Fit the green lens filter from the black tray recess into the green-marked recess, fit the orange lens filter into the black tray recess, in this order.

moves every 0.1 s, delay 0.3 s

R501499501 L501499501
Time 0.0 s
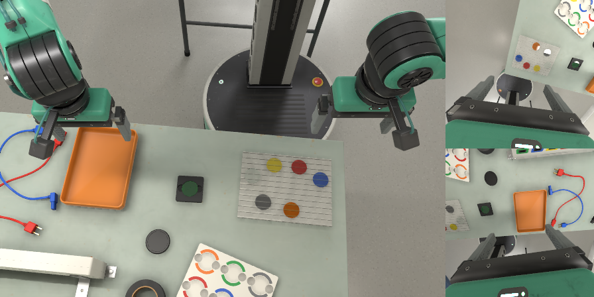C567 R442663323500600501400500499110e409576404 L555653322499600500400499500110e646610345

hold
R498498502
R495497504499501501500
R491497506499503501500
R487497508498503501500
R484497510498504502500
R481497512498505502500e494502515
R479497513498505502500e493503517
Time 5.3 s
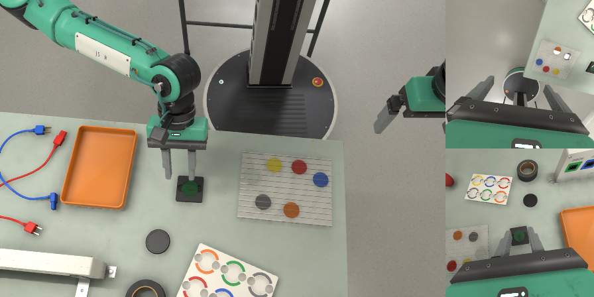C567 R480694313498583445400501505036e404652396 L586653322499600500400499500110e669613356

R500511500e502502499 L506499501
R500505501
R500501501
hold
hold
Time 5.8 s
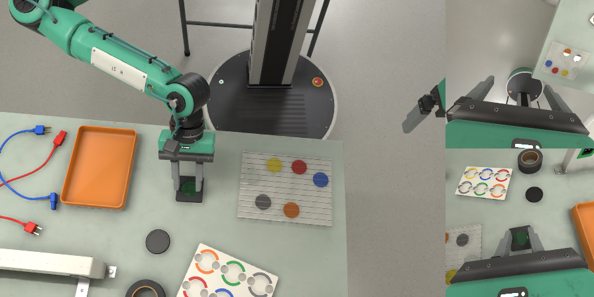C567 R482706311496581441400500506036e407659395 L596653322499600500400499500110e679613363

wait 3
R500498502 L500499502
hold
hold
R501499501
L501499501
R501501501
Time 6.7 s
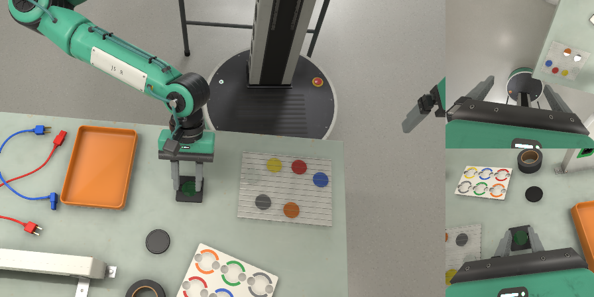C567 R482706312496581441400500506036e406659396 L595653322500600500400500500110e679613363

R501505501
R502509501500499500500
R502511501
R501510501
R500507501
R500503501
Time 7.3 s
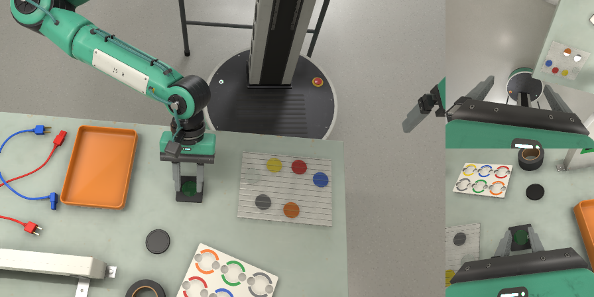C567 R483709312497581441400500505036e407660396 L596653322500600500400500500110e679613363

hold
hold
R501500501
R501501501
R500502501
R500503500
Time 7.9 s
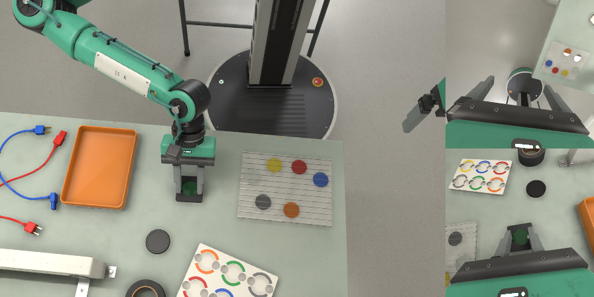C567 R483712312497581441400500505036e407661396 L596653322500600500400500500110e679613363

hold
hold
hold
hold
R500501501500500500500 L500499501
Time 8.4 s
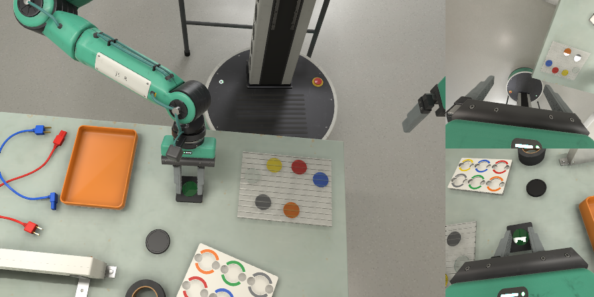C567 R483713312497581441400500505036e408662396 L596653322500600500400500500110e679613363

hold
hold
hold
hold
hold
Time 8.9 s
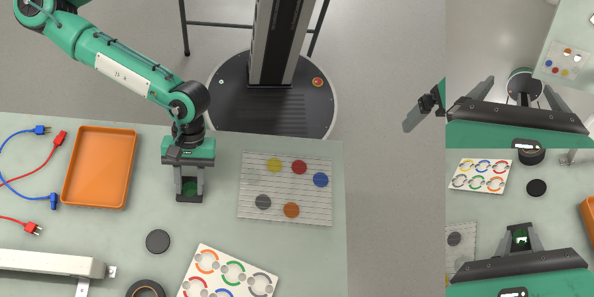C567 R483713312498581441400501505036e407662396 L596653322500600500400500500110e679613363

hold
hold
hold
hold
hold
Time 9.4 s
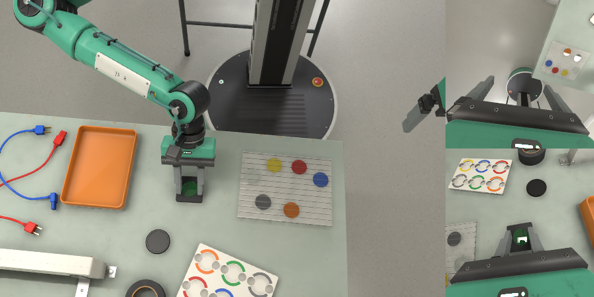C567 R483713312498581441400501505036e407662396 L596653322500600500400500500110e679613363

hold
hold
hold
hold
hold
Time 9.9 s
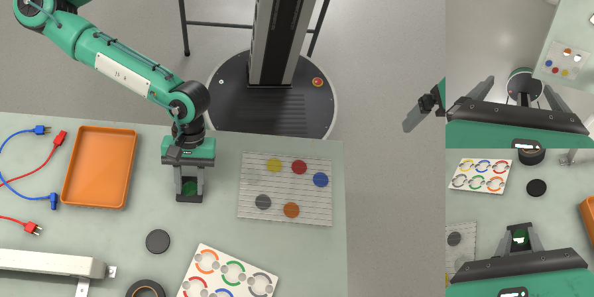C567 R483713312498581441400501505036e407662396 L596653322500600500400500500110e679613363

R500499501
R500498501
hold
hold
R501500501
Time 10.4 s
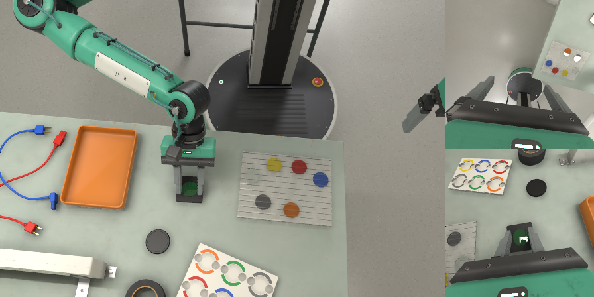C567 R483713312498581441400501505036e407661396 L596653322500600500400500500110e679613363

R501501501
hold
hold
hold
hold
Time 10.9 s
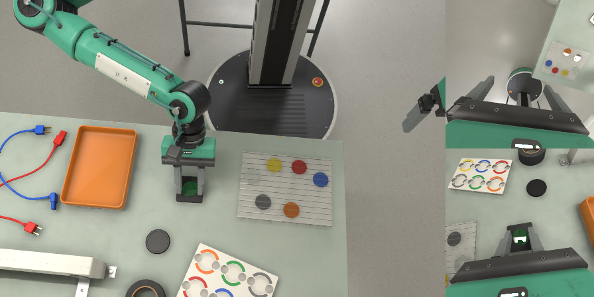C567 R483713312497581441400500505036e408662396 L595653322500600500400500500110e679613363

hold
hold
hold
hold
hold
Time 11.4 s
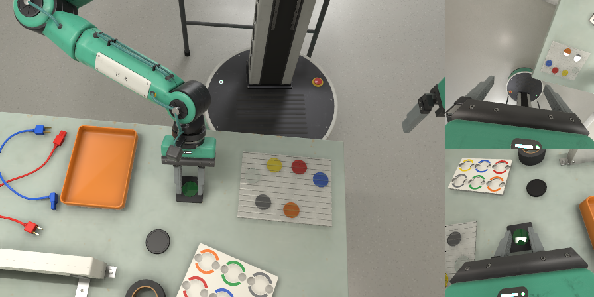C567 R483713312497581441400500505036e408662396 L595653322500600500400500500110e679613363

hold
hold
hold
hold
hold
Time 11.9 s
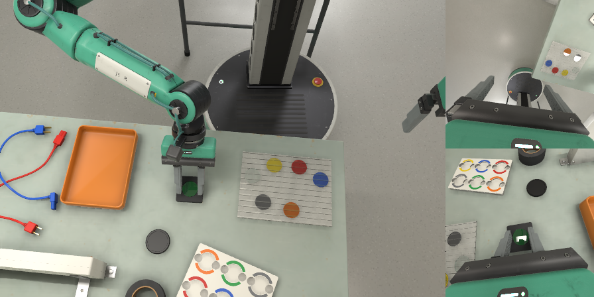C567 R483713312497581441400500505036e408662396 L596653322500600500400500500110e679613363

hold
hold
hold
hold
R500499501
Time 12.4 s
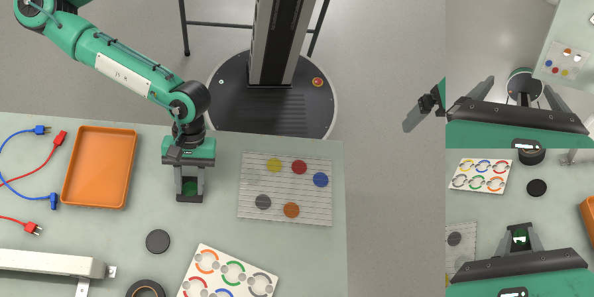C567 R483713312497581441400500505036e408662396 L596653322500600500400500500110e679613363

R500498501
hold
hold
R500500501
R500501501
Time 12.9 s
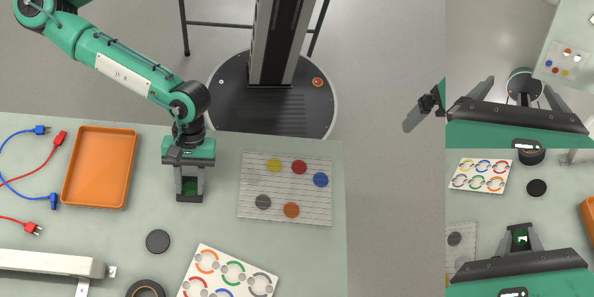C567 R483712312497581441400500505036e407662396 L595653322500600500400500500110e679613363

hold
hold
hold
hold
hold
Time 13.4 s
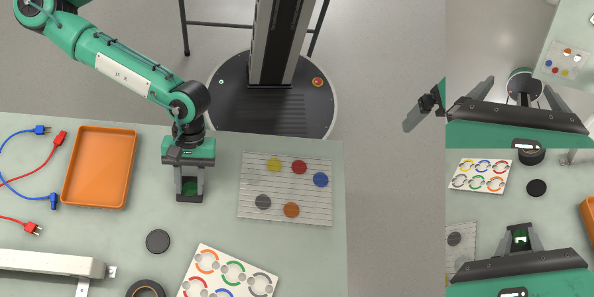C567 R483713312497581441400500505036e407662396 L595653322500600500400500500110e679613363

hold
hold
hold
hold
R500501501
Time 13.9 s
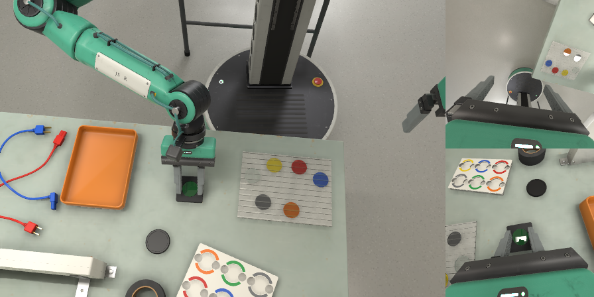C567 R483713312497581441400500505036e407662396 L596653322500600500400500500110e679613363

R500502501
hold
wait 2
R501499500500499500496
hold
R500499501
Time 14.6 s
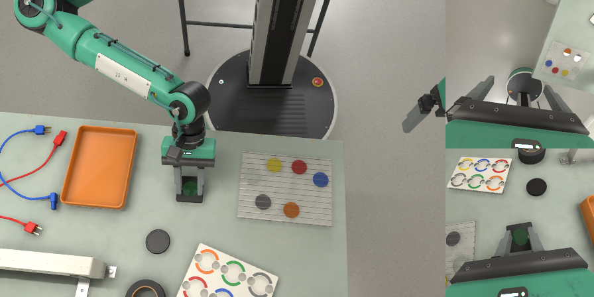C567 R483713312497581441400500505036e408662396 L595653322500600500400500500110e679613363

hold
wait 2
R500496501
R501492500
R502488498501501500500
R504485493501502500500
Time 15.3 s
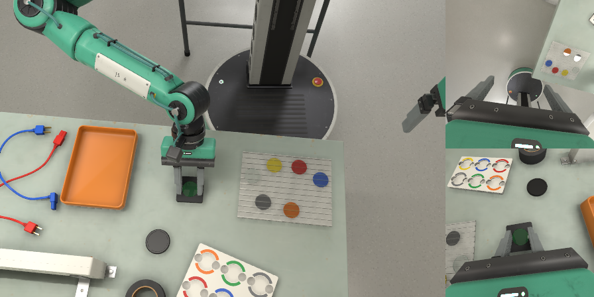C567 R483713312498581441400500504035e407662397 L595653322500600500400500500110e679613363

R509483484502504500500
R514484475504507499500
R518486466505509499500e530505460
R521489462504509499500e535504457
R522492460504510499500e539504458
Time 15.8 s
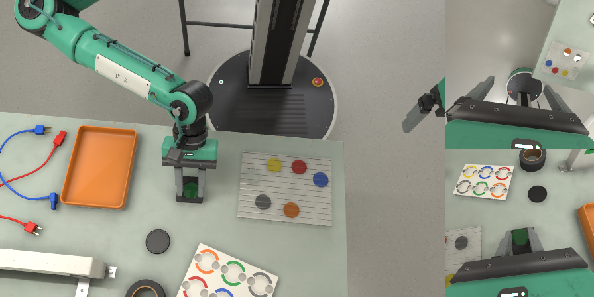C567 R485707308496582443400500507035e410661392 L595653322500600500400500500110e679613363

R521495460505510499500
R521496460505509499500
R521499461504509499500
R520502462504509499500
R518505466504508499500
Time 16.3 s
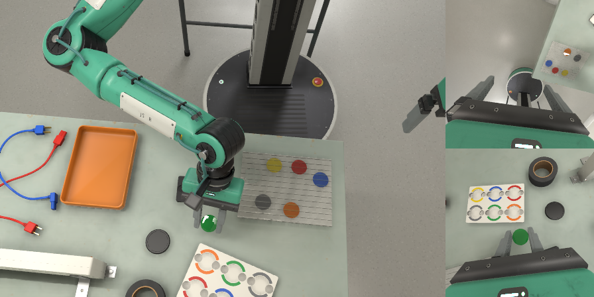C567 R495703287489587452403501524035e428664371 L596653322500600500400500500110e679613363

R514506474502505500500
R509507482500503500500
R504507490
R501505496
R500503500
